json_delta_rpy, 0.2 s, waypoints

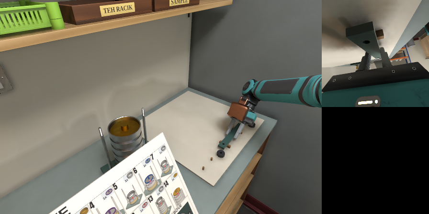R 616 -176 830, -18 70 -69, -97 -25 0, 27. Base. Camera 252 413 1407, 71 -43 -56, -54 -84 -3

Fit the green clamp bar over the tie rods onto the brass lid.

{"arm": {"position": {"x": 1.4, "y": 1.3, "z": 15.6}, "rotation": {"roll": -0.1, "pitch": 0.0, "yaw": 0.1}, "grip": 0.00}}
